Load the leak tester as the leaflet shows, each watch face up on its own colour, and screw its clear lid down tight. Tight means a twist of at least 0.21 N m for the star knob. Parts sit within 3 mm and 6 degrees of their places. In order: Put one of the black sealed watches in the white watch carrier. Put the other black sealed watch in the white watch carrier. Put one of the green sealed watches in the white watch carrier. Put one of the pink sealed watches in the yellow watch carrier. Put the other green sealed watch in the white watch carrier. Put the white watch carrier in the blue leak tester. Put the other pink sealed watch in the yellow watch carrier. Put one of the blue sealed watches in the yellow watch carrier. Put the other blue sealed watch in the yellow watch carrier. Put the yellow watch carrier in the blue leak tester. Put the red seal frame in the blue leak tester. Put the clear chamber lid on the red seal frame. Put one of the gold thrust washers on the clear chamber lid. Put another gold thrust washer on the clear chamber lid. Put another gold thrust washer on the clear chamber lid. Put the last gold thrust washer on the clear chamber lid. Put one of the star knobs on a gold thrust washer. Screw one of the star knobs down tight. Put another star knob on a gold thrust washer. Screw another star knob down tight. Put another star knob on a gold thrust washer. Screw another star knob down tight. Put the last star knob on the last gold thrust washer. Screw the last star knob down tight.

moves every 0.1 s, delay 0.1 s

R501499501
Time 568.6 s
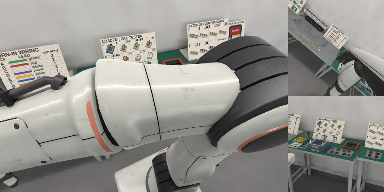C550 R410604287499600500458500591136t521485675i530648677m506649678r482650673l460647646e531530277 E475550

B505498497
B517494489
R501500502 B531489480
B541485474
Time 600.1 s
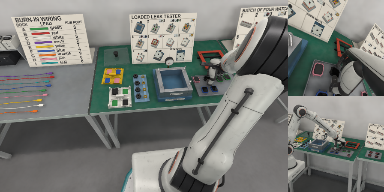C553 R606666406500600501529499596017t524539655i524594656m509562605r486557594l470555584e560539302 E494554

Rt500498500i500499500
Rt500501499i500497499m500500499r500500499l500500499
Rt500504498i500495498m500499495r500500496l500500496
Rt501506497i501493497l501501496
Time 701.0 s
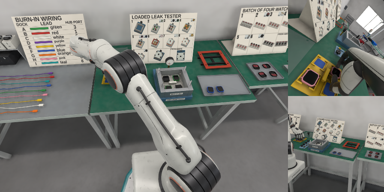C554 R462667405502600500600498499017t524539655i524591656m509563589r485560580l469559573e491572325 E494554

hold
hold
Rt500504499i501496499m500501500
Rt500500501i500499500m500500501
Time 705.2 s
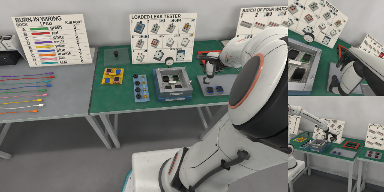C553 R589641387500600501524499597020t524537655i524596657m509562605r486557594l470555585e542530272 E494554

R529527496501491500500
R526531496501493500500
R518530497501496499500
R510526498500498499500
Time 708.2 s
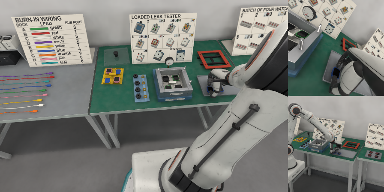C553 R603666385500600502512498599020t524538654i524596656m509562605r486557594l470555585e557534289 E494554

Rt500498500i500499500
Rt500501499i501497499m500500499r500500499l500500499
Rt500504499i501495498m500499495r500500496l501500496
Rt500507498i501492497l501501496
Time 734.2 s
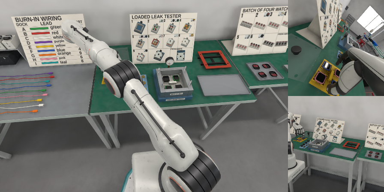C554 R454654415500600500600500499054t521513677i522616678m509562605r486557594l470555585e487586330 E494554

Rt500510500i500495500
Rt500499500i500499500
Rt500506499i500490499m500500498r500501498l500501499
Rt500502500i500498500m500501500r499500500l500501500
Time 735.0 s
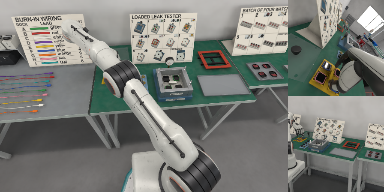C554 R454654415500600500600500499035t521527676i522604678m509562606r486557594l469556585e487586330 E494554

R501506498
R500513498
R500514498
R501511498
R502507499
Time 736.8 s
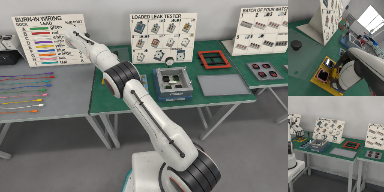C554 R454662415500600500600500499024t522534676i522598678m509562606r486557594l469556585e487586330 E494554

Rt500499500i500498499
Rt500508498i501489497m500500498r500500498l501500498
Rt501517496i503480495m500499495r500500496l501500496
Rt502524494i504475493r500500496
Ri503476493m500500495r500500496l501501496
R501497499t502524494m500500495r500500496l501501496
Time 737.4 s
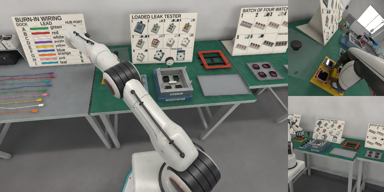C554 R454662414500600500600500499021t522536676i522595678m509561601r486557590l470556581e487586330 E494554

R502490499r500500496
R503481499m500500496r500501496l500501497
R507471498m500500496r500501496l500501497
R512464496
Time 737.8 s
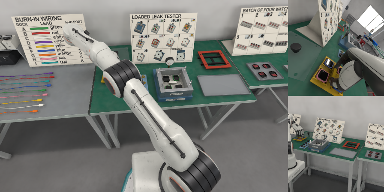C554 R455657414500600500600500499021t522536676i521595678m509561595r486557585l470558576e487585330 E494554

R523458493m500501496r499501497l500501497
R534457490500499500500
R544461488500498500500m500501497r499502498l500501498
R551466486m500502498r500502498
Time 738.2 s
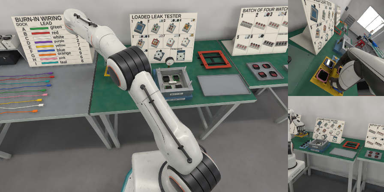C554 R468638411499600501600501501021t522536676i521595677m509562590r486559581l469559573e498563322 E494554

R557472484499499499500
R562476482499498499500r500502499
R565480481
R566484481499499499500
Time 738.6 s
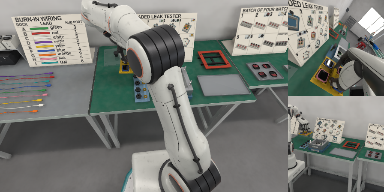C554 R490629405498600501600502504022t522536676i521595677m509564589r486561580l469559572e510549313 E494554

R567489482499498498500
R567493482
R568497482500499498500
R567501481500498499500
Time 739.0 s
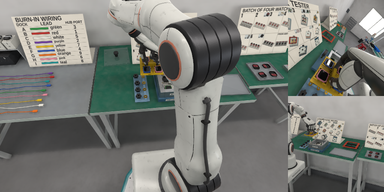C554 R518625398499600500600501506022t522536676i521595677m509564589r486561580l469559572e525537299 E494554

R562506482
R554511485499499498500
R539519489
R520526494500500498500
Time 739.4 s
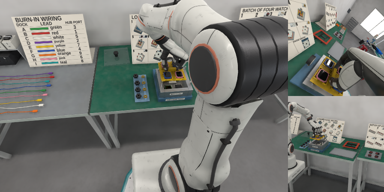C553 R543629391498600500600502509022t522536676i521595677m509564589r486561580l469559572e534532288 E494554

R507525498
R502519499
R500509499
R500502499
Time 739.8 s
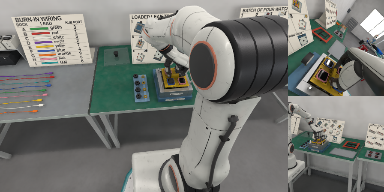C554 R546639390500600500600500509022t522536676i521595677m509564589r486561580l469559572e535532289 E494554

hold
hold
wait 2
R500499500
hold
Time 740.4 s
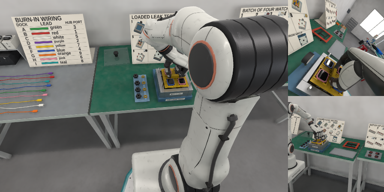C553 R546639390500600500600500509022t522536676i521595677m509564589r486561580l469559572e534532290 E494554

hold
hold
Rt501524494
hold
hold
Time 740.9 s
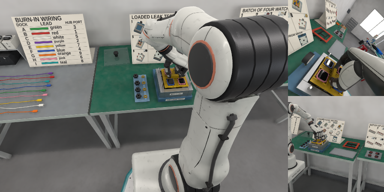C553 R546639390500600500600500509022t522536676i521595677m509564589r486561580l469559572e534533290 E494554

R500499500499499501500
R499501502496498504500
R499503502495498504500
R500504501497499503500
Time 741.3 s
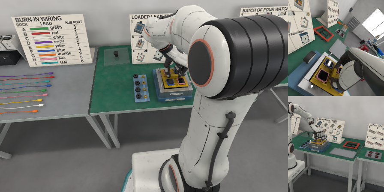C553 R546640391497600496599504511022t521536676i521595677m509564589r486561580l469559572e534533291 E494554

R501503500
R503501501
R502501502
R501502501
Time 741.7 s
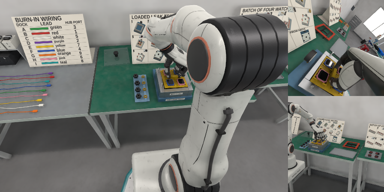C553 R546641391495600494599506511022t521536676i521595677m509564589r486561580l469559572e535533293 E494554

R501503499
R501504499500500500500
R500505499501500499500
R499504498502500498500
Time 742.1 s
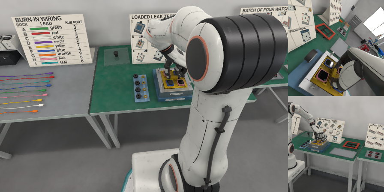C553 R546644391495600494599505511022t522536676i521595677m509564589r486561580l469559572e534534294 E494554

R499503497503500497500
R499504497504500497500
R499504497504500498500
R500503498502500499500
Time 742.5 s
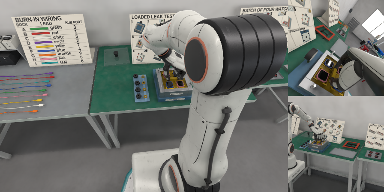C554 R546646391500600500599500511022t521536676i521595677m509564589r486561580l469559572e534533293 E494554

R500503499
R500504500
R500503499
hold
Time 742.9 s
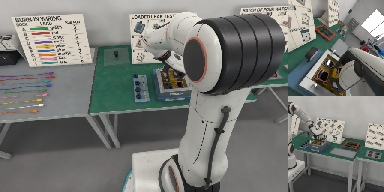C554 R546648391500600500599500511022t521536676i521595677m509564589r486561580l469559572e533534294 E494554

hold
R501500499t500514497i502486497
Rt500502500i500498500
Rt500499500i500501500
Rt500499500i500501500
Rt500499500i500502500
Rt500498500i500502500
Rt500494500i500506500m500499505r500498503l501498503
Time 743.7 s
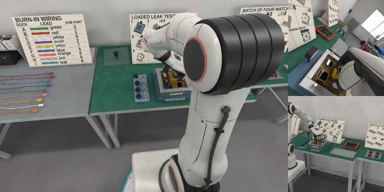C553 R546648391500600500599500511026t521533677i521598678m509564589r486561580l469559572e533534294 E494554

Rm500499508r500496505l501496504
Rt500497500m500499508r500498508l501497507
Rm500500509r500499505
Rm500499508r500500503
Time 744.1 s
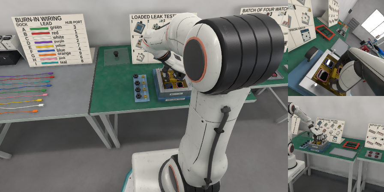C553 R546648391500600500599500511033t521528677i521603678m509563598r486558587l470555579e533534294 E494554

Rm500500503r500500503l500500502
R500496499m500500503r500500503l500500502
R500490499r500500503l500500503
R501483500r500500503
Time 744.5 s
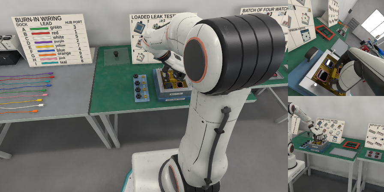C553 R546647391500600500599500511033t521528677i521604678m509562604r486558590l469555582e533534293 E494554

R504476503r500500503l501500502
R507475505l501500502
R509480506
R509487505
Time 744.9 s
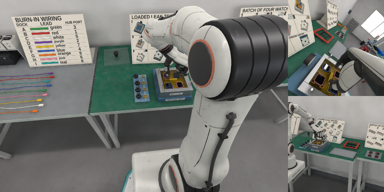C553 R547638392500600500599500511033t521528677i521604678m509562605r486558594l470555585e534533290 E494554

hold
R501498500
hold
hold
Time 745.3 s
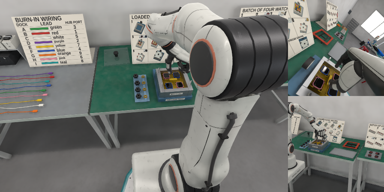C553 R549636394500600500599500511033t521528677i521604678m509562605r486558594l470555585e535533290 E494554

Rt500499500i500503500m499500501
Rt500484502i501515499m499502509r499500504
Rt499456498i502549490m497530542r498509532l501497513
Rt499435483i505566477m496583552r494551561l496520551
Rt501440473i508555475m498612529r491605550l489577559
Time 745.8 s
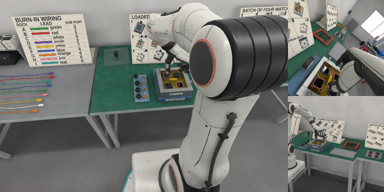C553 R549636394500600500599500511090t521497677i522639673m507577637r485561616l471553595e535533290 E494554

Rt499467480m500588499r497612513l481619516
Rt500484486i504514490m501542488r502572488l489595481
Rm500513493r505526488l496548468
Rr502509494l503512488
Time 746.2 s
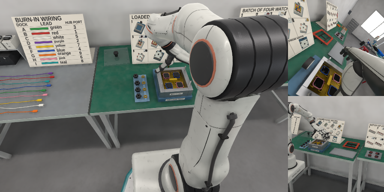C553 R549636393500600500599500511136t520452655i530681651m506681651r480677649l454666630e535533290 E494554

Rt501499498l502505494
R502497500t500505502i500494506m500496505r500497504l503496505
R505492503t500510507i500488511m500490511r500490512l502495506
R511488508t500511511i500491508m500488512r500489512l502495507
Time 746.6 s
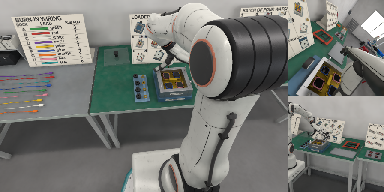C553 R549635394500600500599500511136t522448650i530684649m506684649r482684644l456677618e535533290 E494554

R519487514t500505506i500494505m500495505r500495505l501495505
R528489520i500497503m500497503r500497502l501497503
R536491527t500501502i500501500m500499500
R542493532t500505502i500499500m500498501
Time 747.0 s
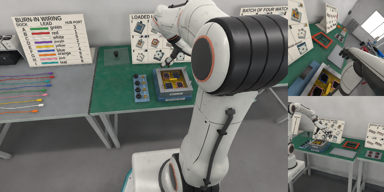C553 R557630400500600500599500511136t521457659i530673659m506674660r482675655l459670627e536533293 E494554

R547496535t500501501i500499501m500499501
R549500536501501500500t500501500m500500501
R550502537t500505502i500496502m500498500
R549505537t500499500i500500501m501500500
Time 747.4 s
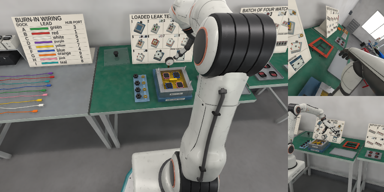C554 R577629415499600499599501511136t522460661i530672660m506673661r482673656l459669628e541539306 E494554

R549507537t500497499i500501500m500501500
R548510537m500501500
R547513536t500498499
R546518535t500501501
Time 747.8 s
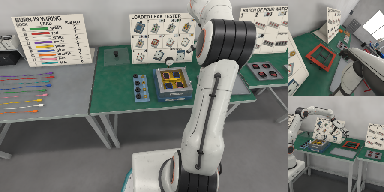C554 R601633433499600499599502510136t522459660i530672661m506673661r482673656l459669628e551554327 E494554

R544524534502501499500
R541529532
R535533527
R525533520
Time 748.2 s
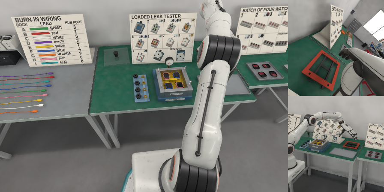C554 R618642446499600498600502510136t522460661i530672660m506672661r482673656l459669628e559570339 E494554

R515531513
R508526507
R503519503
R500511501
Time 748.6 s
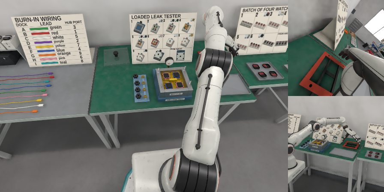C554 R626656452499600499600501510136t522460661i530672660m506672661r482673656l459669628e563585345 E494554

hold
R499500500
hold
hold
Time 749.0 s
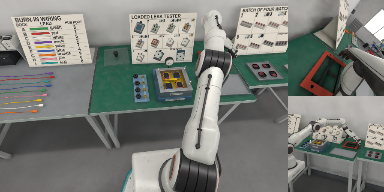C554 R626659452500600500600500510136t522460661i530672660m506672661r482673656l459669628e563585345 E494554

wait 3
R499499498
hold
R499498499
hold
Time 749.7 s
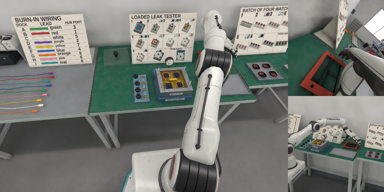C554 R626659452500600500600500510136t522460661i530672660m506672661r482673656l459669628e563585345 E494554

hold
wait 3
R501504498
R502510498500500499500
R502512499
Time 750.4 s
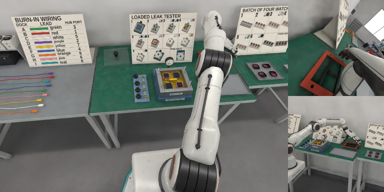C554 R627661452500600500600500509136t522460661i530672660m506672661r482673656l459669628e563585345 E494554

R500509499
R500505499
R500503499
hold
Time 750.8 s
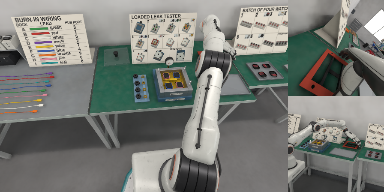C554 R627665452500600500600500509136t522460661i530672660m506672661r482673656l459669628e563586346 E494554

hold
hold
Rt500505502i500494505m500495504r500495504l501497503
hold
Rt500505502i500494505m500496504r500495504l501497503
